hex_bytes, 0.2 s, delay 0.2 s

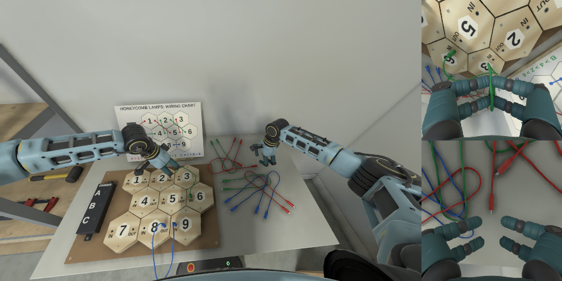R 262 607 413, -2 100 1, -23 -1 97, 25, tips 19 -21 109, 19 20 109, -19 20 109, -19 -19 109. L -168 511 313, 22 96 18, -73 4 68, 0, tips 19 5 109, 19 -7 109, -19 -9 109, -19 8 109. Base. Head -5 48. Camera 670, 0 74 67, 100 0 0

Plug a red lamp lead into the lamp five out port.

800800800800800800C7C80080080080080080080080080080080080082A8128897F383A7EAFFF800800800800800800800800800800800800800800800800800
